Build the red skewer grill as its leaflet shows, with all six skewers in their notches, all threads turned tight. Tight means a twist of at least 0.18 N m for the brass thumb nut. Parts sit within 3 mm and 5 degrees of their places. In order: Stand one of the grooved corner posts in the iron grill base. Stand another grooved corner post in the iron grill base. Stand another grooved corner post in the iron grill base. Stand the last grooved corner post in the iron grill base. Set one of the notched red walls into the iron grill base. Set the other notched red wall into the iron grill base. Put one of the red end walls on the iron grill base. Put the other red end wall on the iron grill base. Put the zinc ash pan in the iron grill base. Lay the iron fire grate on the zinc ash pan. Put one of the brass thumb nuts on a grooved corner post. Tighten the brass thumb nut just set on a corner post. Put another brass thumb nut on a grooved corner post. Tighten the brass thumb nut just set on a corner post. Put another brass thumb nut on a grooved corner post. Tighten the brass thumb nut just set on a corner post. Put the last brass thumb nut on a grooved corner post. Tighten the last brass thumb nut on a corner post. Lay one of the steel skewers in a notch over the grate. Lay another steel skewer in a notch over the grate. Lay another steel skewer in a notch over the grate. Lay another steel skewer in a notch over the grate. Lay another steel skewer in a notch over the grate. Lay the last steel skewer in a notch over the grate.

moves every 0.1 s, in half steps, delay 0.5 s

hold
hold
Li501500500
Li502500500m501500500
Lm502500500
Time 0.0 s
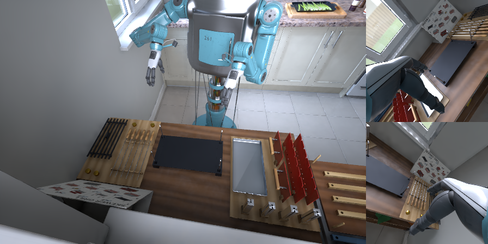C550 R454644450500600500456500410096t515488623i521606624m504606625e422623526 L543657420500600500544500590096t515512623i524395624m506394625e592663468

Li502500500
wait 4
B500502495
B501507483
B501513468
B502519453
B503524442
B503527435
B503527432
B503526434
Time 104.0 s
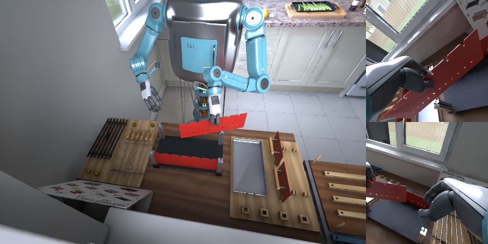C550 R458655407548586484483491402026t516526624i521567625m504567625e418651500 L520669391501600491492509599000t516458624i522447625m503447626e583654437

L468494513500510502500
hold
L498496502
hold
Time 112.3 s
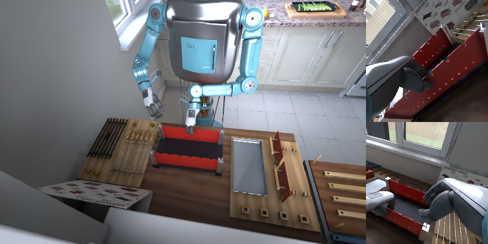C550 R458666406548586484483491402026t515526624i522568626m504567626e421653504 L494701400498600491517509598000t515459624i521448625m503448626e571658444

R459504528503496510500 Lt500501500i500499500m500499500
R444504538503494512500 L500498500t500501500i500499500m500498500
R428504549504492517500 L500486500t500501499i500498499m500498499
R420506556506490519500 L500468500t500498499i500501499m500501499
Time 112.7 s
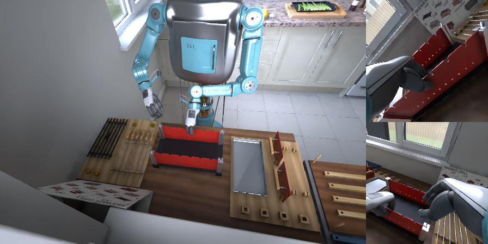C550 R458666406548586484483491402026t515526624i522568626m504567626e421653504 L494701400498600491517509598000t515459624i521448625m503448625e571658444

R417506558506490519500 L500442500500504498500t500505499i500495500m500495500
R417506558504492519500 L504424498500510498500t500511499i500489500m500490500
R415506557504492521500 L527430495502522500500t500517499i500483501m501486500
R415506557506490521500 L553448490504532498500t500518500i499481501m501483500e574478466
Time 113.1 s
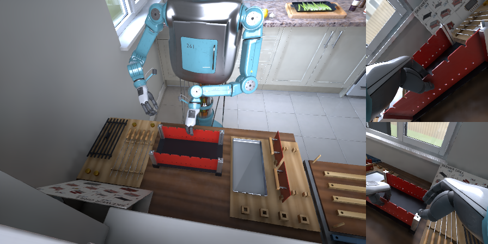C550 R450667412543589487486492401026t515526624i522568626m504567626e415650509 L494701400498600491517509598001t515462625i522446625m503446626e571658444

R418506556506490521500 L580472482502536498500t500517500i499481500m501482500e608470471
R418506556504492521500 L597492480502536498500t500513501i500487500m500485500e626460483
R417508558504492521500 L605500479502538498500i500493500
R419508560504492519500 L607500479504538498500i500498500
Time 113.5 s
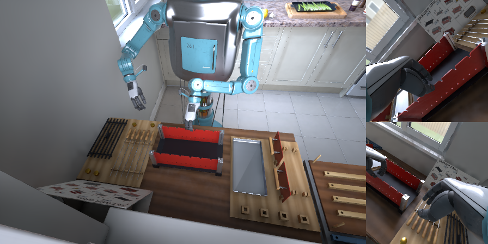C550 R432668424531595492494494400026t515526624i522568626m504567626e404641522 L494690400498600491520509598009t515466624i522441625m503441625e571657441

R426506552502492518500 L607500477504538498500
R435506543502494516500e496462536 L605500477504536498500
R452504533503496512500 L605500479502536498500
R467504523503496508500 L605500479502536498500
